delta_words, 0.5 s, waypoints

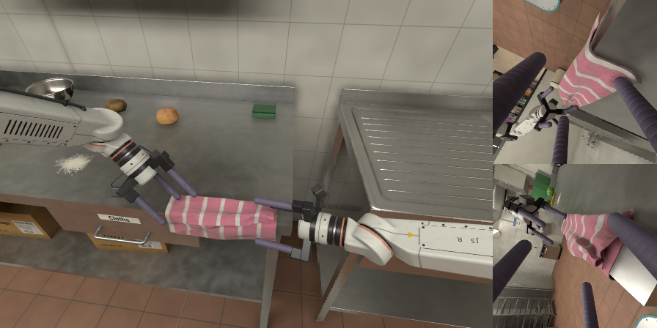R 44 505 392, -89 21 40, 45 35 82, 109. L -176 497 426, 61 76 -23, -27 48 84, 99. Camera 1417, 0 65 76, 100 0 0

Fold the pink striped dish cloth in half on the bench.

R right 2 down 3 away 22 tipnear 2 ccw 1 tipright 1 open 6 L right 4 down 4 away 26 tipnear 1 open 1
